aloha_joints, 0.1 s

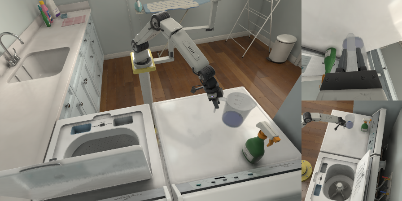R joints -27 44 77 18 41 -43, 636 315 125, 20 33 -92, -85 52 0, 22. Camera 1185 -43 773, -71 4 -70, 15 98 -10
[-0.477, 0.769, 1.344, 0.314, 0.710, -0.751, 0.32]

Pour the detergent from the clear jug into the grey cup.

[-0.401, 0.668, 1.480, 0.319, 0.732, -0.858, 0.00]
